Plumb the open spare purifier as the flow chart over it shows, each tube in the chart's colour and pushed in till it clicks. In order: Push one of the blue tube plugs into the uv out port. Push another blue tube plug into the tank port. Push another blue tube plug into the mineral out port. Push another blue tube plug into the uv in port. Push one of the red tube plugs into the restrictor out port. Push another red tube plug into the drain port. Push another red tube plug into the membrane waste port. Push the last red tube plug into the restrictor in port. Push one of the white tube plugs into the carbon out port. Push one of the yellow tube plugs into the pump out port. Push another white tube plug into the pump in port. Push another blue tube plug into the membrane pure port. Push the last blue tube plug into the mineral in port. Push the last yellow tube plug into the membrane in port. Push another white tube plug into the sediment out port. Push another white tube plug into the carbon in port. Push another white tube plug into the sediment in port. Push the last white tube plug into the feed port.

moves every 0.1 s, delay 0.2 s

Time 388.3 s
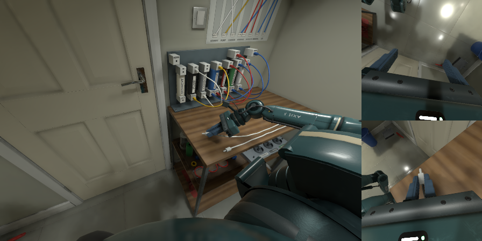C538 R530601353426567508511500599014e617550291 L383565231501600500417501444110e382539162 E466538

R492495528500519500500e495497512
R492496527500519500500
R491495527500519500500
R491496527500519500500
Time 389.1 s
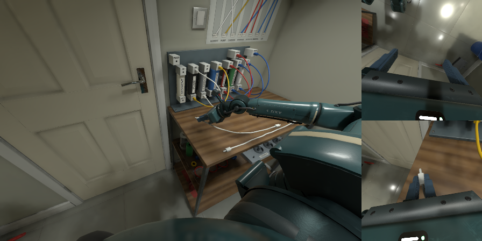C538 R521597378443567548564500577014e610545306 L383566231501600500417501444110e382539161 E466538

R491497528500520500500
R491498528500519500500
R489498531500519501500
R487499535500517500500
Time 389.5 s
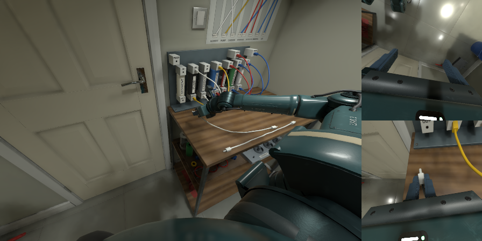C538 R517596390458567561583500556014e602543317 L383566231501600500417501444110e382539161 E466538

R484501540500511500500
R482503543e465495526
R483504540e469495521
R485502534e472496517
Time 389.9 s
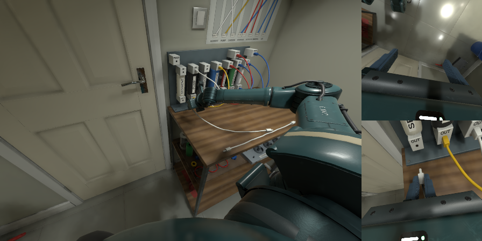C538 R512597405469567567591500542014e592542326 L383566231501600500417501444110e382539161 E466538

R490501525
R493500518
R497500509
hold
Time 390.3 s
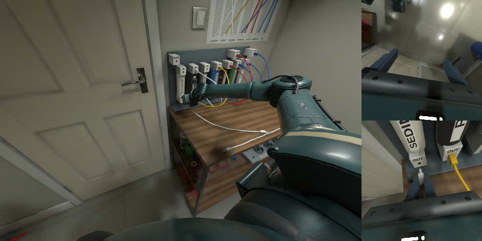C538 R506598419469567567591500542014e578540335 L383566231501600500417501444110e382539161 E466538

hold
hold
R499502501
R498503502
R497502504
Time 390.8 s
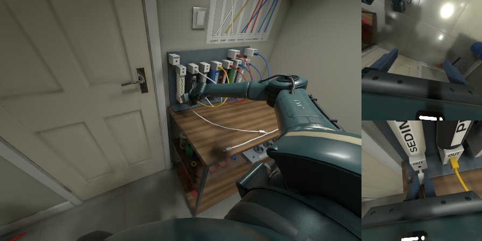C538 R505598419469567568591500542014e577540335 L383566231501600500417501444110e382539161 E466538

R497500506
R497500508
R496500508501500501500
R497501506
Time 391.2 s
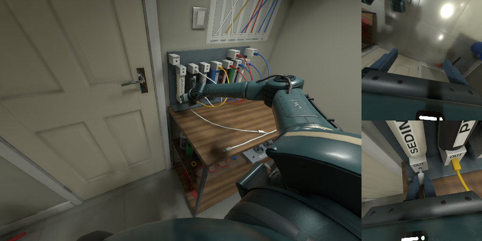C538 R504598421469567568591500542014e575541336 L383566231501600500417501444110e382539162 E466538

hold
R498500504500500500500
hold
hold
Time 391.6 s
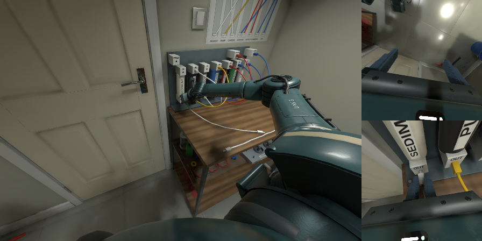C538 R504598423469566568591500542014e574541337 L383566231501600500417501444110e382539162 E466538

R496501507
R495501511501500501500
R494501511
R494501512
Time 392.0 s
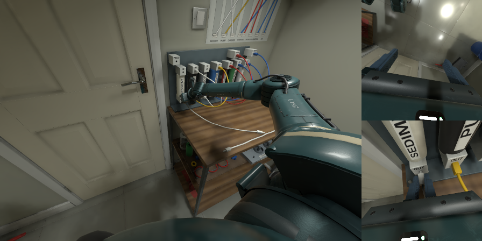C538 R503598424469567568591500541014e573541338 L383566231501600501417501444110e382539162 E466538

R494501513
R494501513
R494500514
R494500513501500500500
